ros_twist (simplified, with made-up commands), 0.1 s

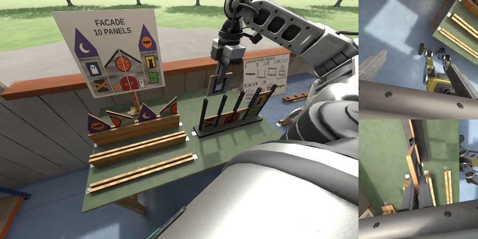R 352 -423 321, 0 0 -100, -95 32 0, 5. L 401 331 559, 0 0 -100, 0 -100 0, 110. Base. Head -37 47. Camera 104 -48 550, 55 -41 -73, -60 -80 0

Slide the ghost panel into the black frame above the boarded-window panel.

right_twist: {linear: {x: 0.006, y: -0.008, z: -0.017}, angular: {x: 0.00, y: 0.00, z: 0.00}}
right_gripper: {position: 0.000}
left_twist: {linear: {x: 0.000, y: 0.000, z: 0.000}, angular: {x: 0.00, y: 0.00, z: 0.00}}
left_gripper: {position: 0.110}
cmd_vel: {linear: {x: 0.000, y: 0.000}, angular: {z: 0.00}}
head: {pan: 0.00, tilt: 0.00}
